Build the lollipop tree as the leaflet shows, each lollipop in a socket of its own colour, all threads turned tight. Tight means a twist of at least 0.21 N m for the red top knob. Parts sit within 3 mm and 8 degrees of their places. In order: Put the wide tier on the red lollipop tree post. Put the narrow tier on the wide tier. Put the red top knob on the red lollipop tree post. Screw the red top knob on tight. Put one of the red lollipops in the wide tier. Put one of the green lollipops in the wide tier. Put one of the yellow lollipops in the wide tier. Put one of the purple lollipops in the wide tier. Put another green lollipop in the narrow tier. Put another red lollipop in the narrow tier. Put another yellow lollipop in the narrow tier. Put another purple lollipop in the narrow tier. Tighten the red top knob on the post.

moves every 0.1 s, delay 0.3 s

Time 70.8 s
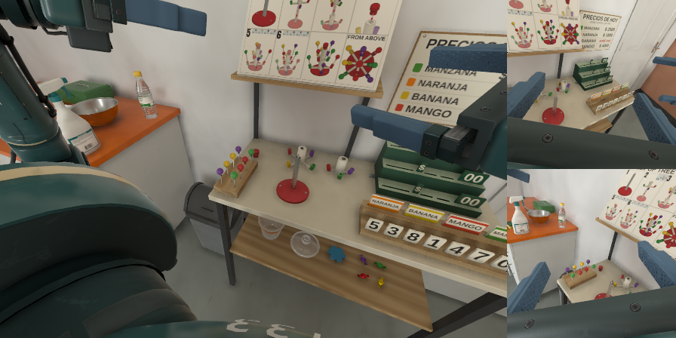C540 R539519312455514588581465547110e600574244 L480505333586522546548495412110e410562327 E539540

hold
B503502503
B510507509
B519515518
B528522527
B535528534
B540532539
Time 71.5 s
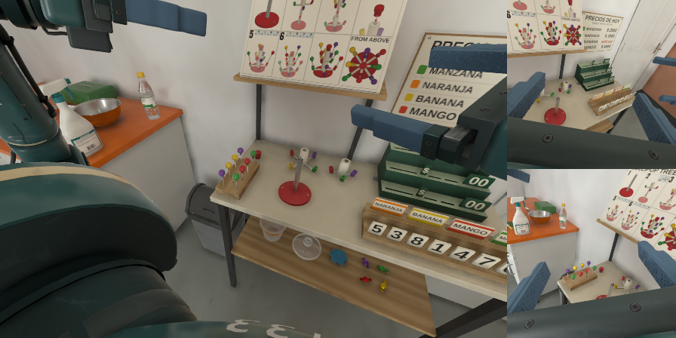C540 R539519312455514588581465547110e600574243 L480505333586522546548495412110e411562327 E539540

B543534541
B543535542
B542534541
B539531538
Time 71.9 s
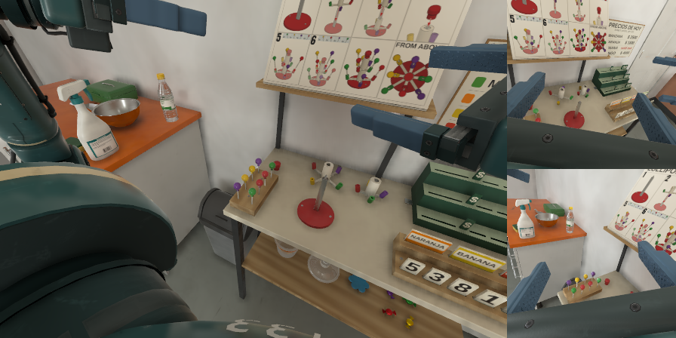C540 R539519312455514588581465547110e600574239 L480505333586522546548495412110e411562325 E539540

B533526533
B525521526
B517514517
B508506507
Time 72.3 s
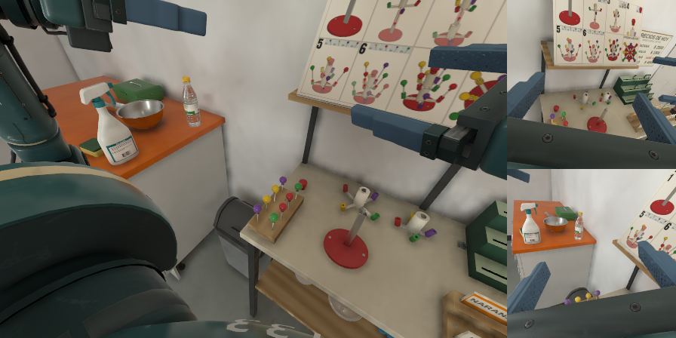C540 R539519312455514588581465547110e600574240 L480506333586522546548495412110e411562325 E539540

hold
hold
hold
hold
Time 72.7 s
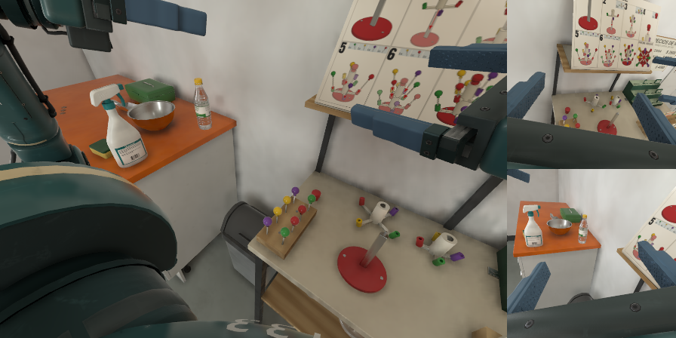C540 R539519312455514588581465547110e600574243 L480506333586522546548495412110e410562326 E539540

hold
hold
hold
R500504500e500504500 L500504500e500504500
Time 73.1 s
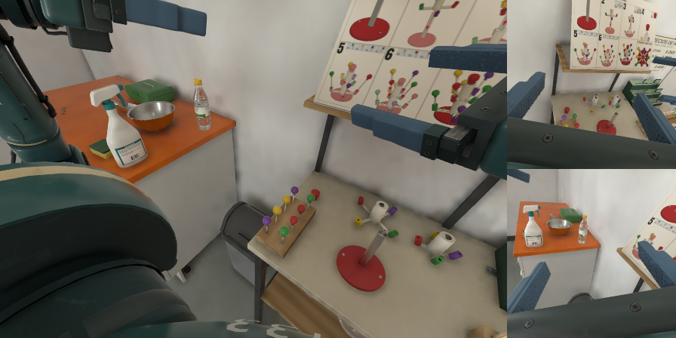C540 R539519312455514588581465547110e600574244 L480506333586522546548495412110e410562327 E539540

R500511500e500511500 L500511500e500511500
R500519500e500519499 L500519500e501519500
R500524500e500524498 L500524500e503525500
R500525500e500524498 L500525501e502525500
R500524500e500523499 L500523501e501524500
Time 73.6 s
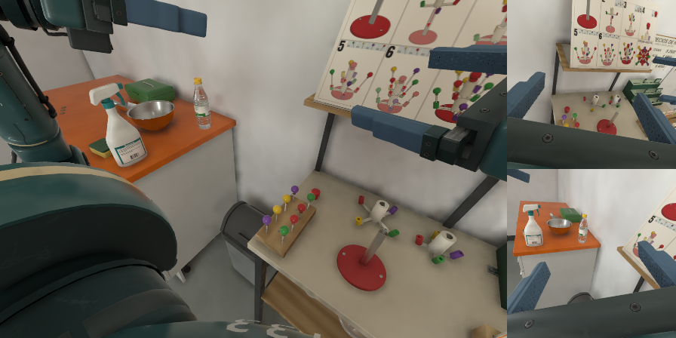C540 R539520312455514588581465547110e600576244 L480506332586522546548495412110e410564327 E539540

R500522500e500522500 L500522500e500522500
R500517500e500518502 L500518500e497517500
R500509500e500510504 L500510500e496508500
hold
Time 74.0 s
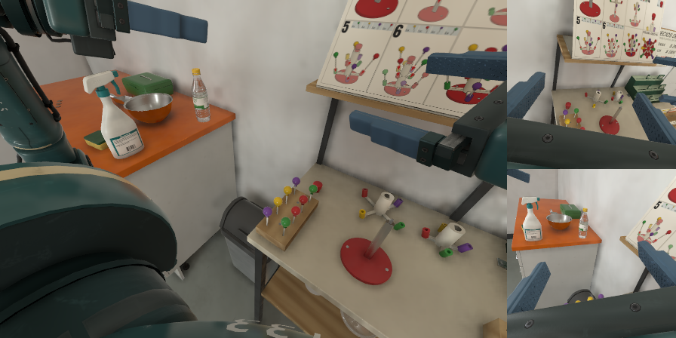C540 R539521312455514588581465547110e600577243 L480507333586522546548495412110e411566327 E539540

R500500500
hold
hold
hold
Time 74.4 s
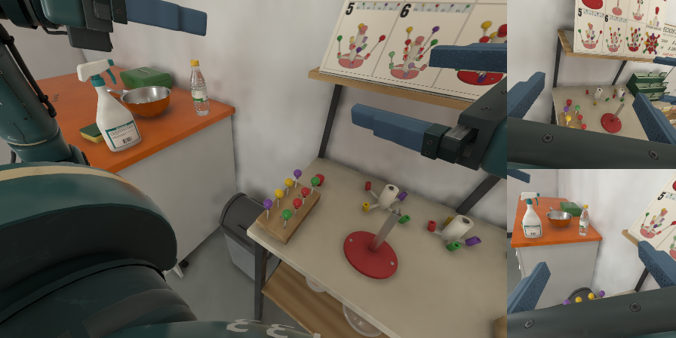C540 R539519312455514588581465547110e600574244 L480505333586522546548495412110e410562327 E539540

E490499
E466497
E432493
E401490
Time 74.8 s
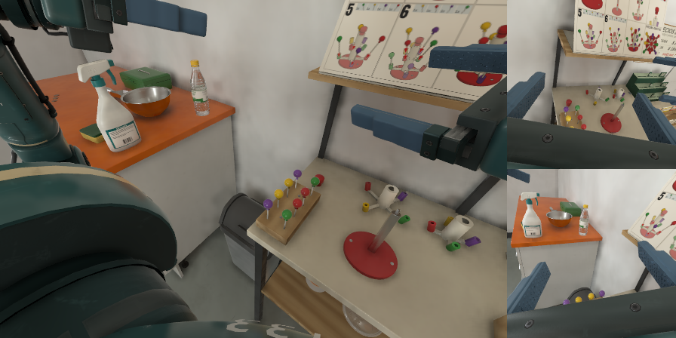C540 R539519312455514588581465547110e600574244 L480506333586522546548495412110e410563327 E539540

E381488
E379488
E394489
E425492
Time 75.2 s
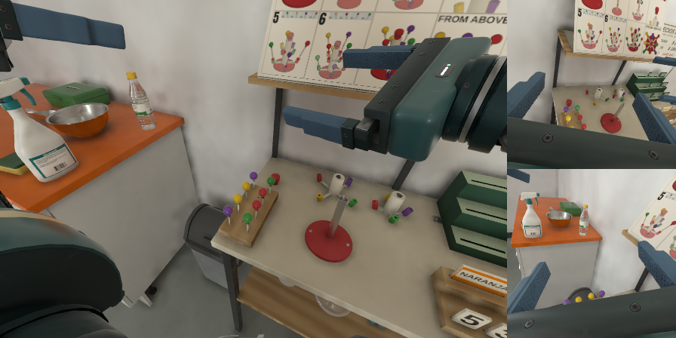C538 R507520320426514566559465573110e588575278 L445506319564522573576495435110e382563289 E518538

hold
hold
hold
hold
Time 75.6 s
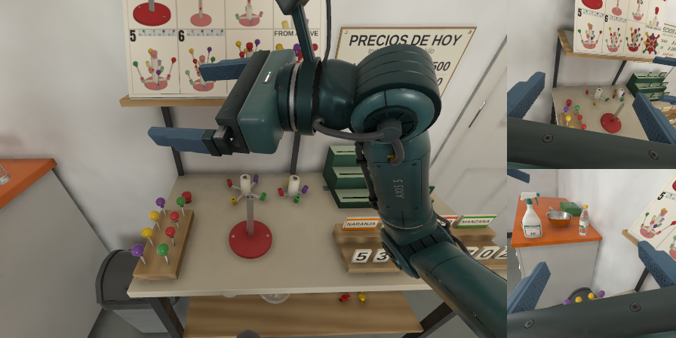C536 R475521317408514536529465589110e566576306 L417507293534522591594495466110e369564243 E497535

hold
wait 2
R501508509499500499460
R502518519498500499460
R503529526496501497460
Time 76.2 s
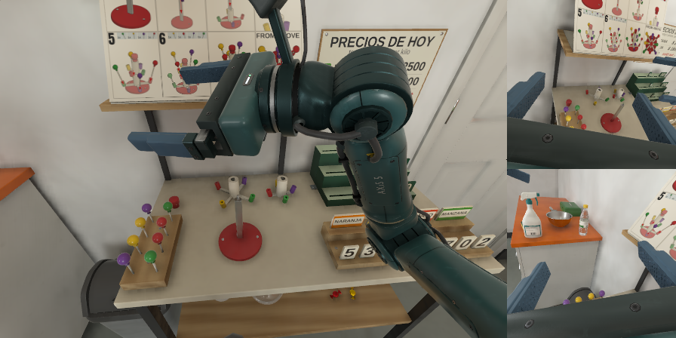C535 R472521316407514533526465590110e563576308 L415507290531522592595495469110e368564238 E495535

R503538528494501494460
R503543529493501493468
R503545529493501494500
R504544529493501494500
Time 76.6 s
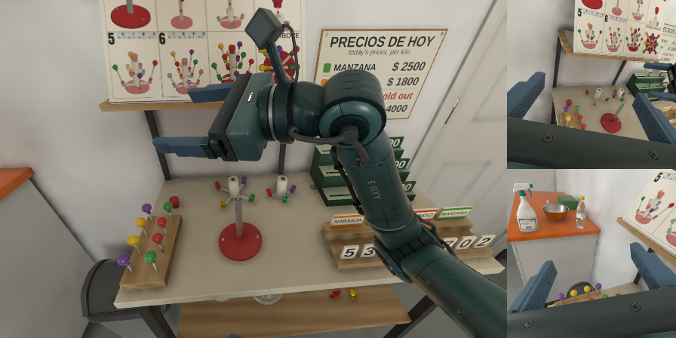C535 R473533326408521532525469592083e568582305 L415507290531522592595495469110e368564238 E495535

R505542529494501494500
R506542531494501494500
R506541532494501495500
R507539534493501495500
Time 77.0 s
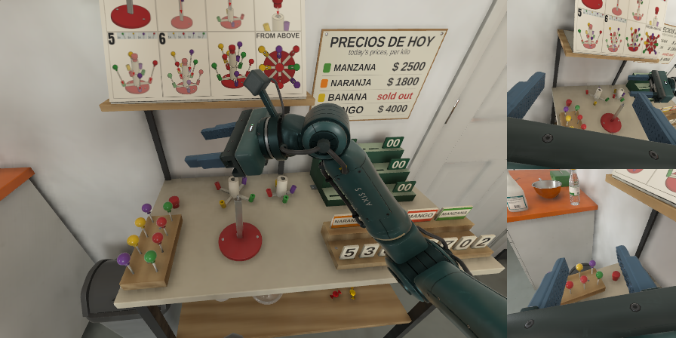C535 R475549337410531531524475594060e572586301 L415507290531522592595495469110e368564238 E495535

R507538535494501494500e497502500
R507537536494501494500
R508536536494501494500
R509534537494501494500
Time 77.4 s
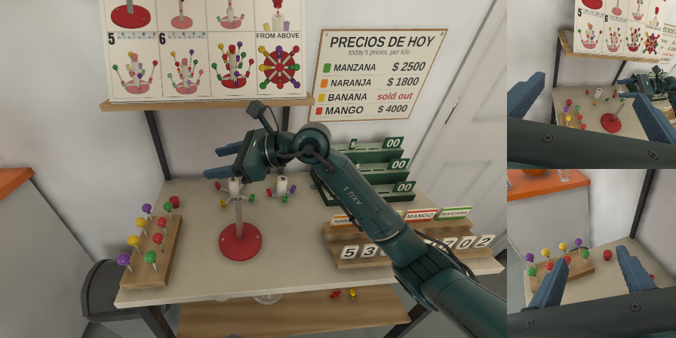C535 R478567351413541528523483596060e574588299 L415507290531522592595495469110e368564238 E495535

R509534538494501495500
R508532539494501495500
R508532539494501494500
R508530538494502494500
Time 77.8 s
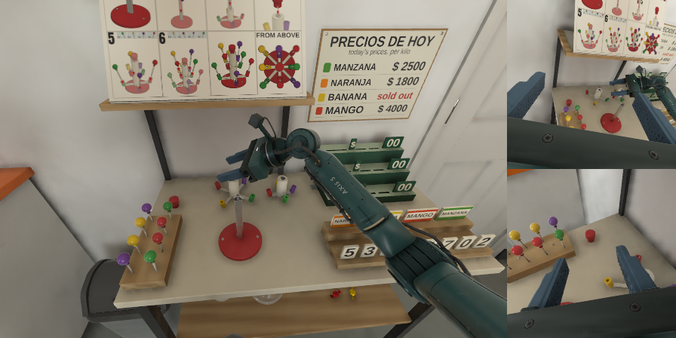C535 R482584368418552524523490597060e570585302 L415507290531522592595495469110e368564238 E495535

R506528535494502494500
R503524525495501495500
R500518515496501496500
R499510508
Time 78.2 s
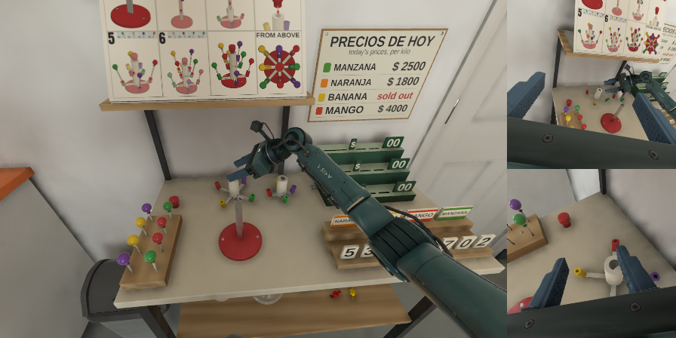C535 R485596383422559521524497597060e564580306 L415507290531522592595495469110e368564238 E495535

hold
R500501500
hold
R500502500500500500494
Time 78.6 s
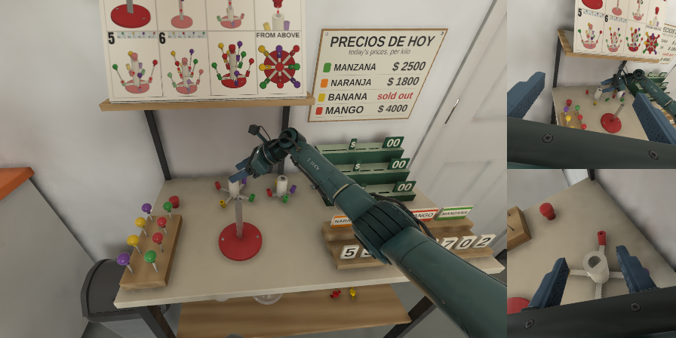C535 R485602389425564519524500597060e557573310 L415507290531522592595495469110e368564238 E495535

R497509501
R493517502
R491523502500500499500
R490524502
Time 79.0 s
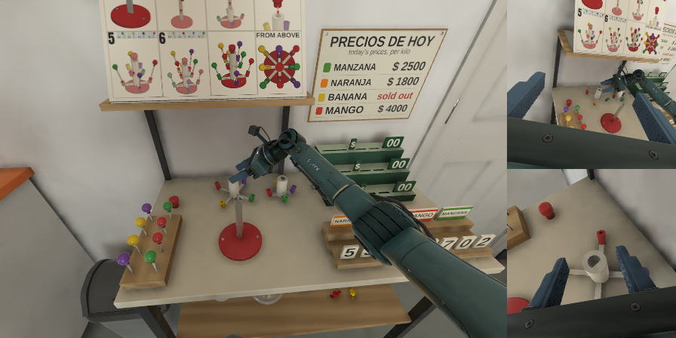C535 R485603389425564519524500597055e556574310 L415507290531522592595495469110e368564238 E495535

R492521502
R494515501
R497508501
hold
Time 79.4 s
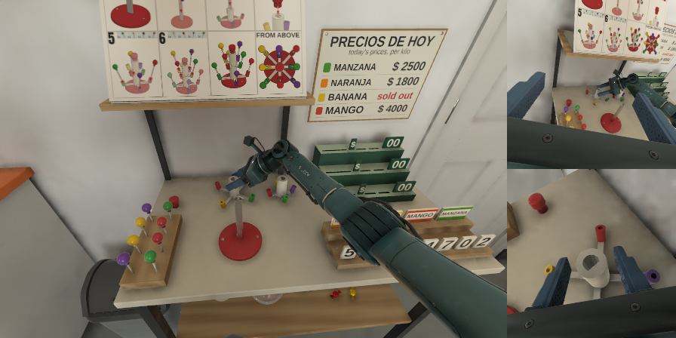C535 R481614389426565519524500597054e550573310 L415507290531522592595495469110e368564238 E495535

hold
R500500500500500500472
hold
hold
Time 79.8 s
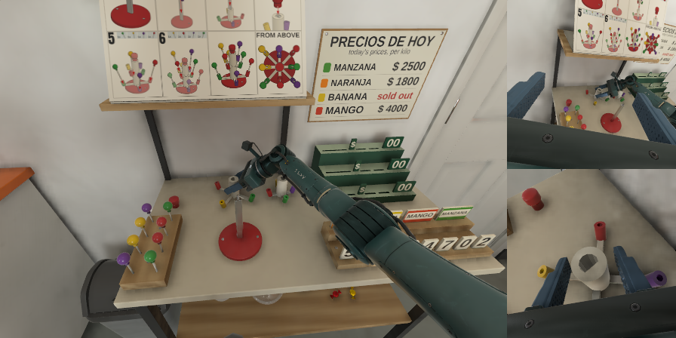C535 R481616390426565519524500597054e548573310 L415507290531522592595495469110e368564238 E495535

hold
hold
hold
R500499499500501500491
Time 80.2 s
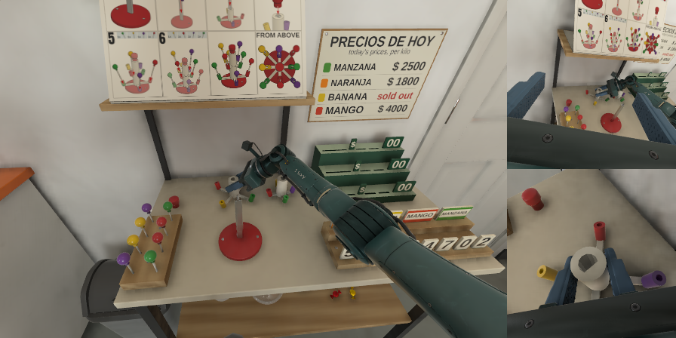C535 R481616390426565519524500597034e548573310 L415507290531522592595495469110e368564238 E495535

R500496499500504500500
R500492497499507500500
R500488494499510500500
R499487491500514500500e521521489
R498484488500516500500e520520488
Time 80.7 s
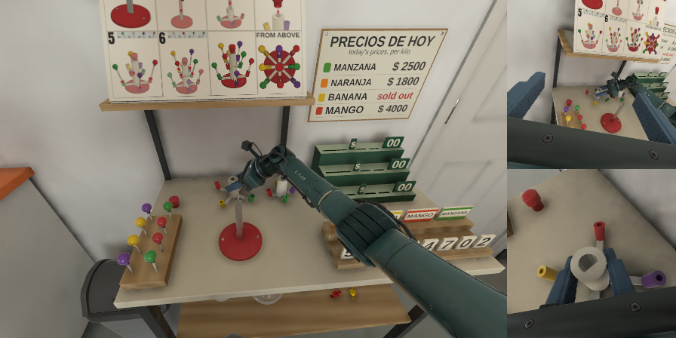C535 R480615389426565521527500596033e550575309 L415507290531522592595495469110e368564238 E495535

R497481486500518501500
R496480486500519501500
R496480485499519500500
R496480485499519500500
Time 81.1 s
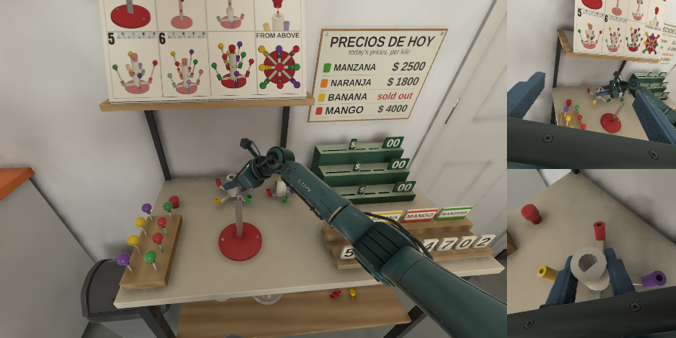C535 R480610386432565534545500589033e558583305 L415507290531522592595495469110e368564238 E495535

R496480485499519500500
R497479486499519500500
R497478486500519500500
R496479485500519500500e487496503
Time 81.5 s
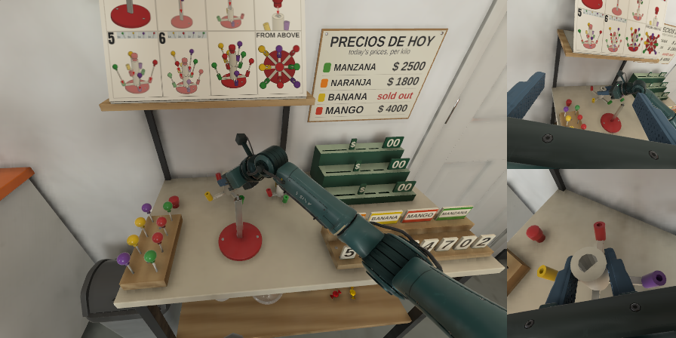C535 R478600379446565554570500571033e561587302 L415507290531522592595495469110e368564238 E495535

R496479485500519500500e490487509
R497478486500519500500e490480513
R497479485499519500500e489475515
R497479485499519500500e488470516
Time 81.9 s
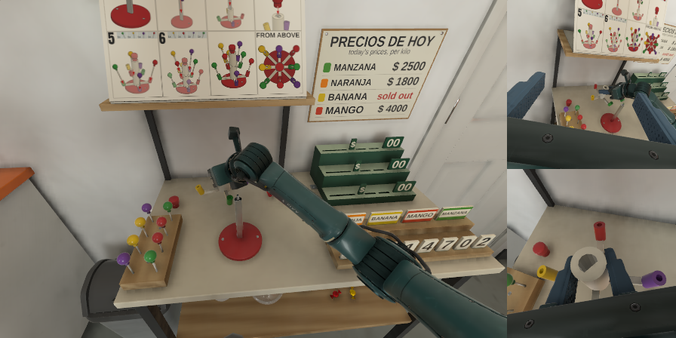C535 R476591372463564567587499548033e556585303 L415507290531522592595495469110e368564238 E495535

R497479485499518500500e484470514
R497480485499518500500e480472511
R497481484499519500500e477473508
R498482483500519500500e477470507
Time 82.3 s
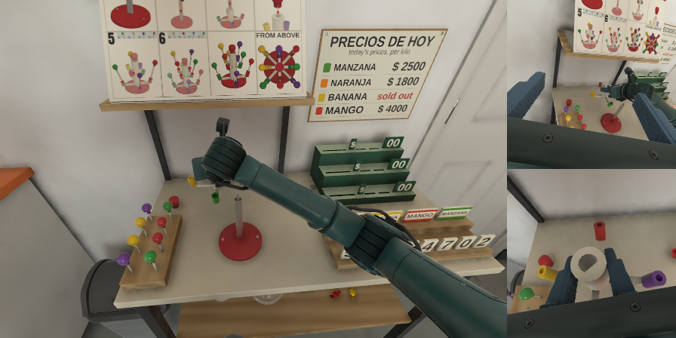C535 R475582367481564574597499525033e552577308 L415507290531522592595495469110e368564238 E495535

R499483483500519500500e479467506
R501486483499519500500e478470503
R501490483499518500500e482469502
R501497483499517500500e485461502
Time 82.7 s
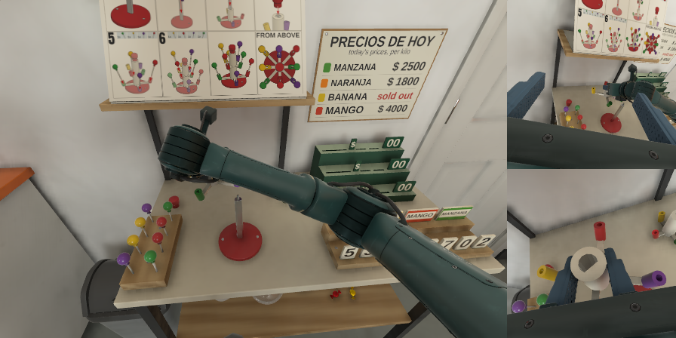C535 R474573359505564577600500494033e541561313 L415507290531522592595495469110e368564238 E495535

R503501485500517499500e488455501
R503503488500513500500e490462499 Le500499500
R502503491499509500500e493477498
R501501495499505500500e495488498
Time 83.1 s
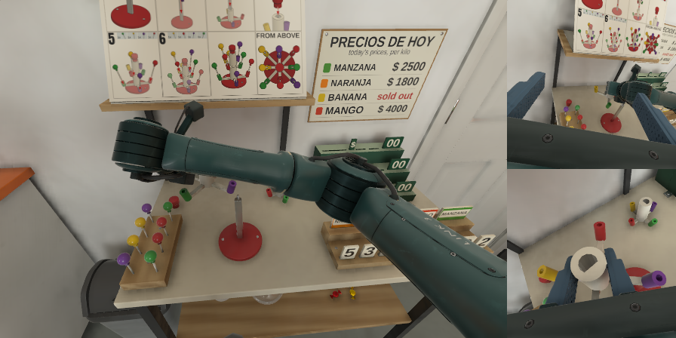C535 R475570353523564573596500471033e536550313 L415507290531522592595495469110e368564238 E495535

hold
hold
hold
R513500498e513495504
